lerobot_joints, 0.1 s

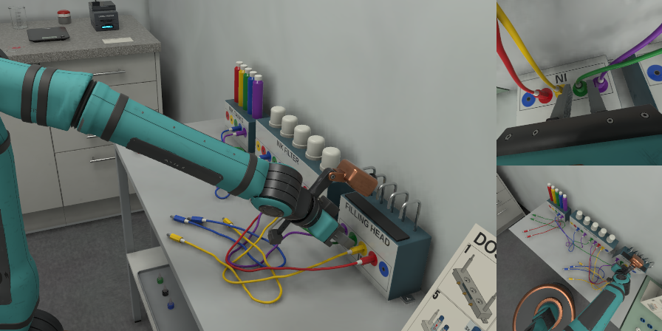R joints 15 -3 121 40 22 -51, 730 -118 69, 73 6 -68, -8 100 0, 26. Camera 240 -906 710, 29 84 -46, 95 -32 2
{"j1.pos": 14.5, "j2.pos": -3.1, "j3.pos": 120.5, "j4.pos": 40.4, "j5.pos": 22.0, "j6.pos": -51.5, "grip.pos": 24}

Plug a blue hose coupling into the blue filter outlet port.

{"j1.pos": 15.8, "j2.pos": -5.7, "j3.pos": 119.5, "j4.pos": 41.1, "j5.pos": 28.2, "j6.pos": -55.0, "grip.pos": 24}
